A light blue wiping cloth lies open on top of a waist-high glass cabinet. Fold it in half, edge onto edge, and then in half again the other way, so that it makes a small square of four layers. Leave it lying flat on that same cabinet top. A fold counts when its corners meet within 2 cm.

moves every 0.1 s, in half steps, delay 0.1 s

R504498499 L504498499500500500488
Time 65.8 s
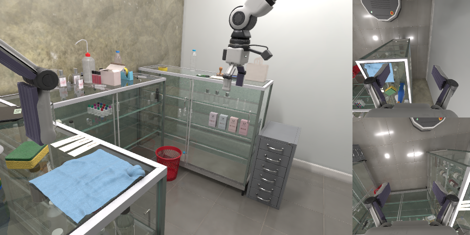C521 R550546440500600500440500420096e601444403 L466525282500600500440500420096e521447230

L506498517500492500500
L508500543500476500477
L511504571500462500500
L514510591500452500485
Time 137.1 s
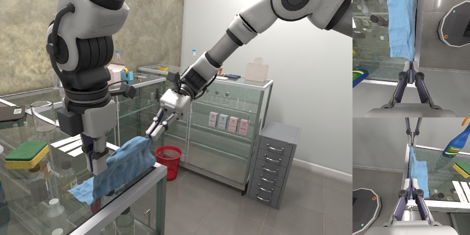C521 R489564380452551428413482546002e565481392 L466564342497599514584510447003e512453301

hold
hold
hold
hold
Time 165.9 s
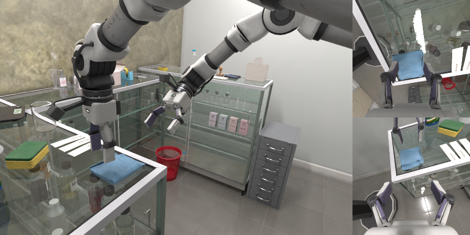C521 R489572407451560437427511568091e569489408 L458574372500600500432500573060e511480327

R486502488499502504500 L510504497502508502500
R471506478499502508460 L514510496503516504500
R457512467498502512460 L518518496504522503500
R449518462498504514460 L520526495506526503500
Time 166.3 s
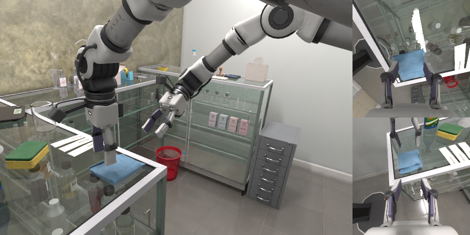C521 R485573404448558437427509568041e568491407 L459576372498600501438498578060e512479327

R448524458498504516466 L518532498506524503500
R450526458496504517500 L514532498504518503500
R458526459496502515500 L510528499502510502500
R467526466498502512500 L508522499502504502500
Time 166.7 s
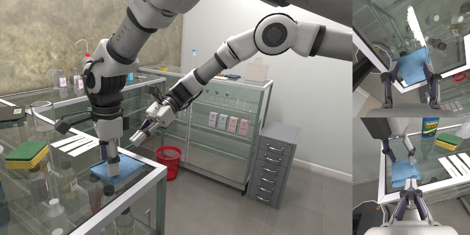C521 R473578395441551437428503569000e563501402 L462582372497600505450494587060e512479328

R479528477497502508500 L506518499
R492526487 L504514499500502500500
R499524494500500502500 L504508499
R502518498
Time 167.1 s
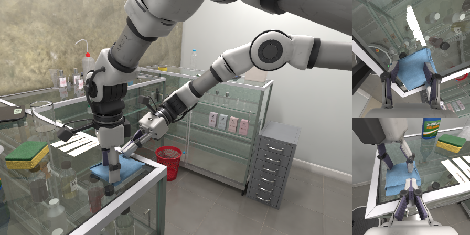C521 R469584391439547436428501570000e561511400 L463586372497600506452493587060e512481328

R500512498500498502500
R498502498 L502500498
R496500499500496500500
R496500497500492500500
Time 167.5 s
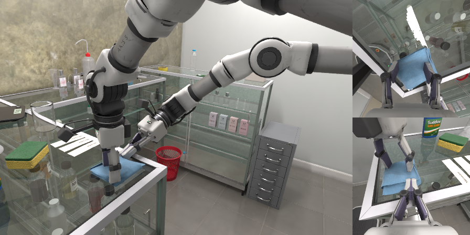C521 R468586391439547436427500569000e561515401 L463586372497600506452494588060e511482328

R494500497500492500500
R496500499500494500500
R500500498500496500500
R502500498
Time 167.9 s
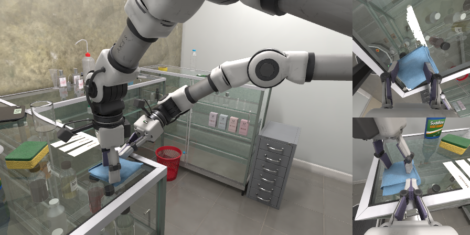C521 R466586391443547432424500565000e562522401 L463586372497600506452494588060e511482328

hold
hold
hold
R508482501
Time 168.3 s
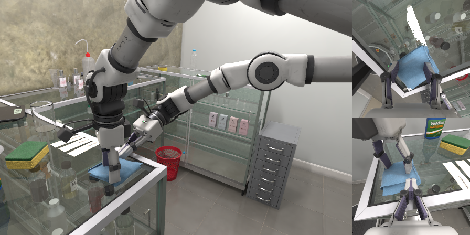C521 R465586391443546432423500564000e562524401 L463586372497600506452494588060e511482328

R513464504498502498500 L502498500
R522454515487510490500 L502484500
R534460526475518481524 L502468500498500500500
R538472531469520476500 L502450500496504499500
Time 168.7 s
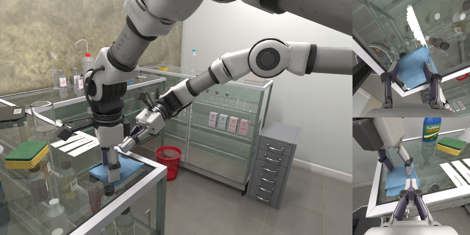C521 R468580393442545432427508568000e562515402 L462585372497600506452494588060e512481328

R538484531464520474540 L500440502496508499518
R536494530462520475535 L494436503496516499500
R536498528462520475534 L490438501496524497536
R534500526464518474500 L490444497496526497500
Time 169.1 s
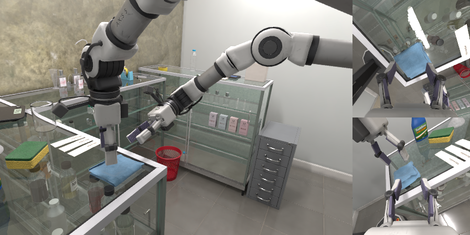C521 R476577401438537430444542572059e565508409 L461571372499600502462498593093e513475326

R531500524464518474537 L491448495496524499500
R529502522462516473500 L495458493498520500500
R531502520462516473500 L497470492498516500500
R529502520465514476500 L499484496
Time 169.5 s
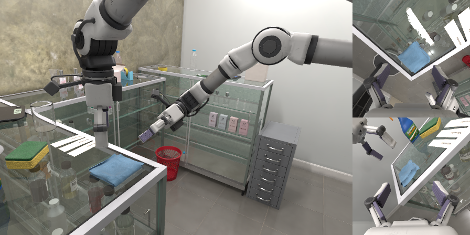C521 R481578406437531429462567564096e567509412 L459563371500600500475500597096e514473325

R524502517467512478500
R518502512473508481500 L502500498500500500500
R513500506480506486500
R508498503
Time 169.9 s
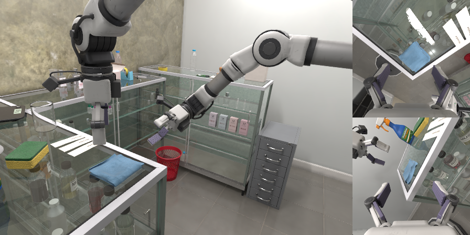C521 R485579409435525428478584550096e569510416 L459562371500600500478500597096e514472325

L504498497
R504498497500500500500
hold
R502498498
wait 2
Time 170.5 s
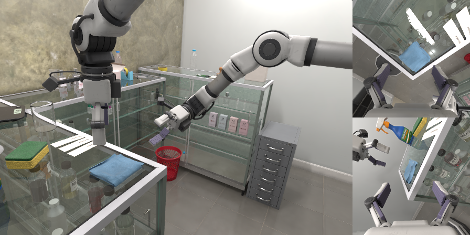C521 R486579409435524428480586547096e570511417 L459562371500600500478500597096e514472325

L502500500
hold
hold
hold
hold
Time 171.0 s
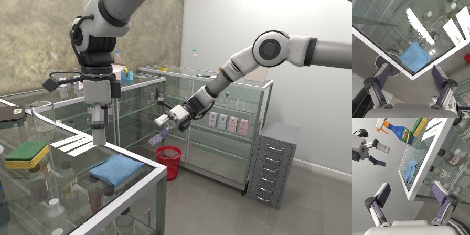C521 R486579409435524428480586547096e570511417 L459562372500600500478500597096e514473325

hold
hold
hold
hold
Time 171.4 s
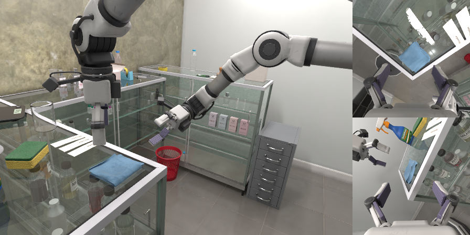C521 R486579409435524428480586547096e570511417 L459562372500600500478500597096e514473325

hold
hold
hold
hold
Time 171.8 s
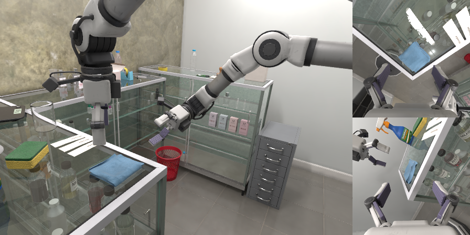C521 R486579409435524428480586547096e570511417 L459562372500600500478500597096e514473325

done
